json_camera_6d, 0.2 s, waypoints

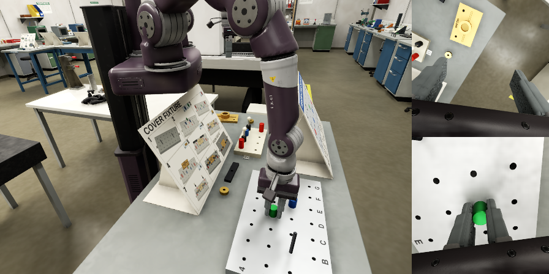R 185 202 608, 3 87 50, -94 -14 31, 21. L 108 -419 1108, 3 87 49, -1 -49 87, 94. Base. Camera 521, -4 -87 -49
{"right": {"position": [0.185, 0.202, 0.608], "rotation": [-0.334, 0.477, -0.813, -0.942, -0.139, 0.306], "gripper": 0.021}, "left": {"position": [0.108, -0.419, 1.108], "rotation": [-1.000, 0.029, 0.005, -0.010, -0.493, 0.870], "gripper": 0.094}, "base": [0.000, 0.000, 0.000]}

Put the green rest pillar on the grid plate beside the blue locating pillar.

{"right": {"position": [0.185, 0.202, 0.609], "rotation": [-0.334, 0.476, -0.813, -0.942, -0.138, 0.306], "gripper": 0.000}, "left": {"position": [0.108, -0.419, 1.108], "rotation": [-1.000, 0.029, 0.005, -0.010, -0.492, 0.870], "gripper": 0.094}, "base": [0.000, 0.000, 0.000]}
